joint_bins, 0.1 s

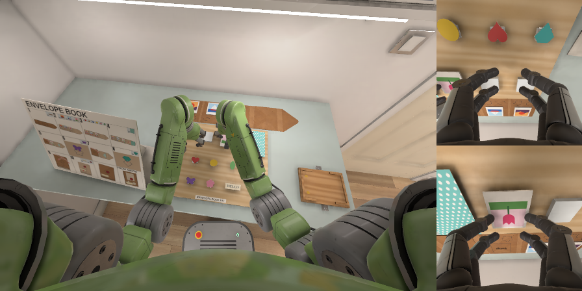R joints -24 -6 43 83 124 128 72, 527 -50 41, 34 -4 -94, 14 99 0, 51, tips 18 -33 146, 18 34 146, -18 27 145, -18 -27 145. L joints -14 -23 65 80 123 141 40, 477 110 68, 22 -2 -98, 13 99 1, 37, tips 19 27 147, 18 -26 146, -18 -28 146, -18 27 146. Torso joints 672. Base. Head 0 60. Camera 99 1 682, 50 0 -87, 0 -100 0

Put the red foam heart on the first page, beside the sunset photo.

128 130 126 130 127 129 127 73 128 128 128 128 128 128 128 128 128 128 128 128 124 118 130 134 128 127 133 72 128 129 129 128 124 129 128 125 129 128 132 130 128 128 128 128 128 128
